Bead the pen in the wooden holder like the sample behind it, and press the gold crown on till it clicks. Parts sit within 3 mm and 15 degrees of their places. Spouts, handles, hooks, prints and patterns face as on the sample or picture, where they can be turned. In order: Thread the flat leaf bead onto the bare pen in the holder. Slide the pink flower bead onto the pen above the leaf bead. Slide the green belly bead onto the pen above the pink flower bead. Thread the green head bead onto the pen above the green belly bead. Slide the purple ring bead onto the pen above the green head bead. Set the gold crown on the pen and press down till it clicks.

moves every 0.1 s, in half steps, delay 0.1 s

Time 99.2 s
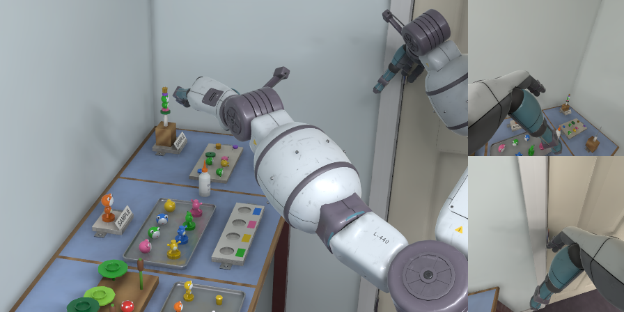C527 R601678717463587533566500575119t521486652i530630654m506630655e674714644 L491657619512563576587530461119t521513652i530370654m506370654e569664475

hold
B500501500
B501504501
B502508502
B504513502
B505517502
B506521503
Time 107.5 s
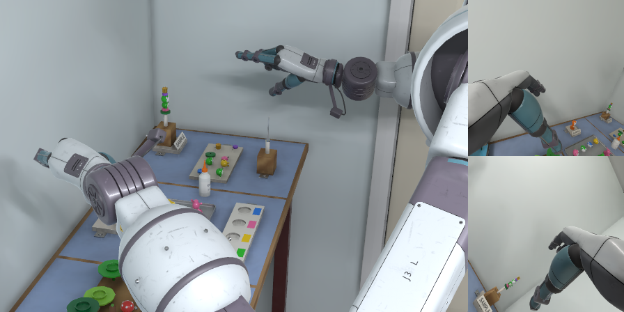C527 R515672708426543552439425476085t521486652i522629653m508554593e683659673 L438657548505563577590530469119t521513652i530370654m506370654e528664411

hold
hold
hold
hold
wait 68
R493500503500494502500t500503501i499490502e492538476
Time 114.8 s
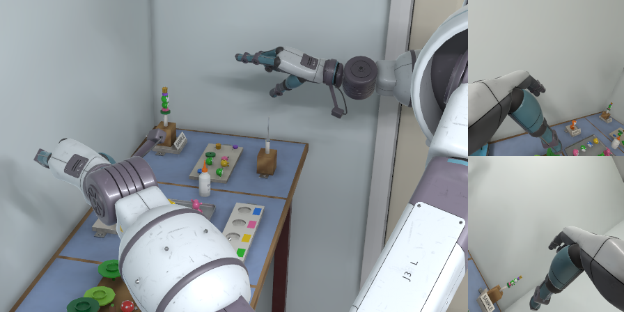C527 R515673708427544551438426475085t521486652i522629653m508554593e683657674 L438658548505563577590530469119t521513652i530370654m506370654e528664411

R490510510500490500500t500506501i500487502e484556467
R489520518498490498500t500509501i500485501e485492514
R487518516498488498500t500510500i500488500e488414569
R485514514500486498500t500510500i500490500e481384586
R487524514499486496500t500510500i500490497e476402569
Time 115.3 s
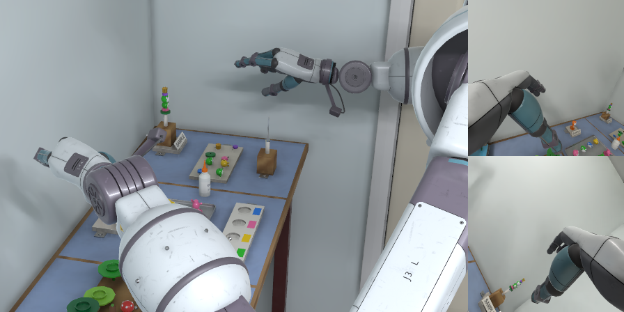C527 R512675711423545545440426470065t522497653i522611654m508554593e681655677 L438657548505563577590530469119t521513652i530370654m506370654e528664411

R487514516500486498500t500511500i501489491e470420556
R485522518503484494500t500510500i502490486e463434546
R480530521506482491500t500510495i502491484e454448541
R475528526506480489500t501511487i502491489e451462534
R473542524509480485500t502510484i501496495e451478526
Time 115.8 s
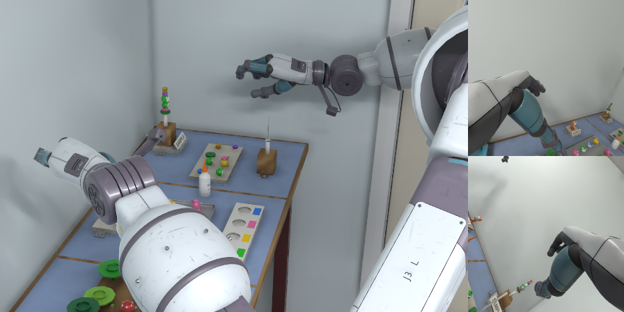C527 R507682716419547535441430459040t522514651i524593638m508554593e672635692 L438657548505563577590530469119t521513652i530370654m506370654e528664411

R470544523513482482500t502509485i501497499e450488522
R468542523518484477500t501509491i500497500e448492519
R468552519519488471500t500504496e448494517
R467546516519494471500t500502499e451488516
R470540511515500472500t500501500e455482514
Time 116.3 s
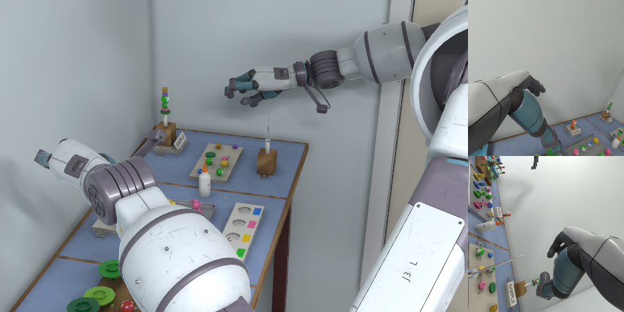C527 R499695722425558531436449442024t524527633i525587635m508554593e658633697 L438658548505564577590530469119t521513652i530370654m506370654e528664411

R474538508511504473500t500502500e457476515
R481534505508506475500t500502499i500498499e461472515
R485524503503508480500t500502500i500501500e467470515
R487518502499508484500i500501500e469468515
R489516502498508486500e467464515
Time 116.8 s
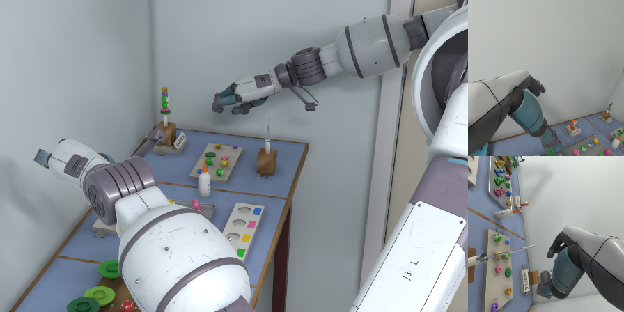C527 R493704724440570539425468442021t524529633i525587635m508554593e647628701 L438658548505563577590530469119t521513652i530370654m506370654e528664411

R489518502498508486500e463460514
R487516502497510485500e459458513
R490518500494510487500e455454512
R490516500494512487500e453452512
R489514502492512486500
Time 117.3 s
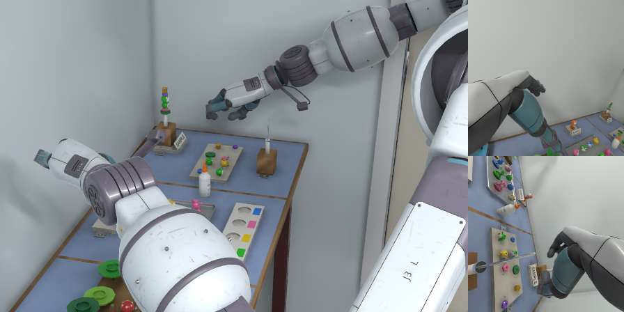C527 R491709724452577541417476449021t524529634i525588635m508554593e637618704 L438658548505563577590530469119t521513652i530370654m506370654e528664411

R489520502490512486500
R487520504488516486500
R487520504486520485500
R485520503483522483500
R487524504479524482500
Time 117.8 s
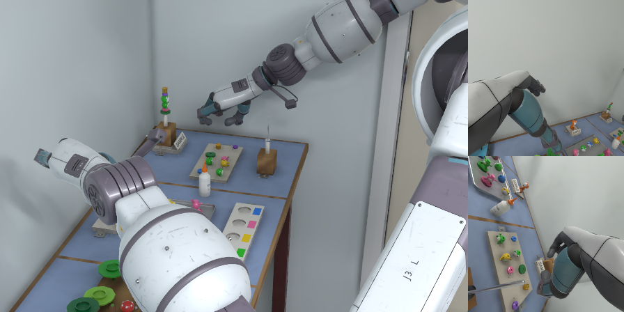C527 R488714725468586539408482465021t524529634i525588635m508554593e622605706 L438657548505564577590530469119t521513652i530370654m506370654e528664411

R487522506476524484500
R487526506474524483500
R489524506476524486500
R489520506478522488500
R491520505479518490500
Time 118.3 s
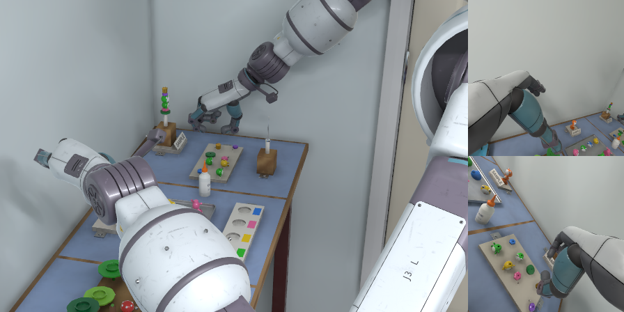C527 R486721726487596523401489489021t524529634i525588635m508554593e600593703 L438658548505564577590530469119t521513652i530370654m506370654e528664411

R491516503483514493500
R496516501487512494500
R498516502487512494500
R497516504487512492500e486516498
R495520503487512492500e485520495
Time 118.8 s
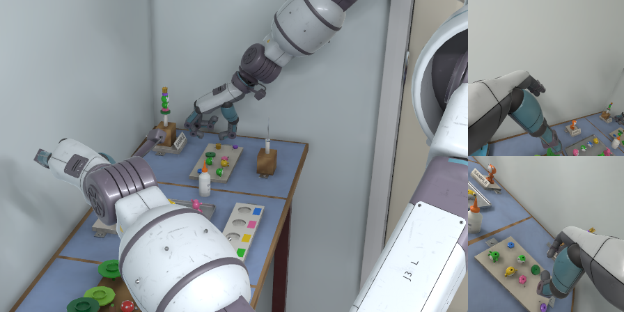C527 R484725726495599509400494502021t524529634i525588635m508554593e590592700 L438657548505563577590530469119t521513652i530370654m506370654e528664411

R497526506485512493500e481524495
R495520503489508496500e485520493
R498520500494504497500e489518496
R498508500498502498500
hold
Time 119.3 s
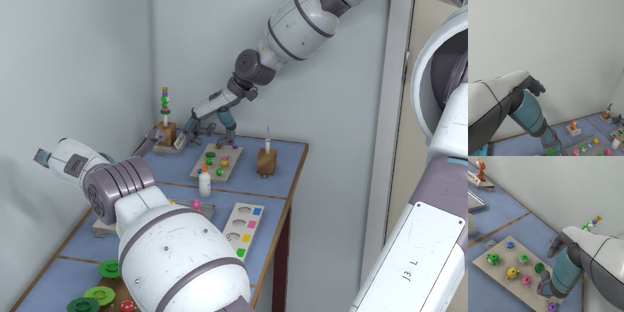C527 R483731726500600500400500509021t524529634i525588635m508554593e586597698 L438657548505563577590530469119t521513652i530370654m506370654e528664411

hold
hold
hold
hold
hold
R500494500499502504500
